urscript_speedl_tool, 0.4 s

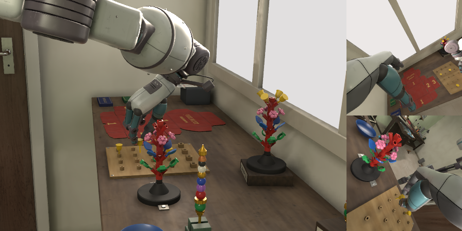R -82 368 1090, -23 94 25, -77 -2 -64, 5, tips 21 39 153, 25 73 155, 9 54 83. L -212 -73 1424, 0 100 0, -97 0 -24, 119, tips 22 14 152, 30 -130 154, 6 -130 154. Camera 463, 1 27 96, 100 -2 0

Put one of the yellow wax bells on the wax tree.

speedl(in_tool([0.061, 0.080, -0.195, 0.42, -0.04, -0.37]), a=5) # right
rq_move(255) # right
set_thumb([0.000, 0.000, 0.000]) # right
set_index([0.000, 0.000, 0.000]) # right
set_middle([0.000, 0.003, -0.005]) # right
speedl(in_tool([0.000, 0.000, 0.000, 0.00, 0.00, 0.00]), a=5) # left
rq_move(0) # left
set_thumb([0.000, 0.000, 0.000]) # left
set_index([0.000, 0.000, 0.000]) # left
set_middle([0.000, 0.000, 0.000]) # left
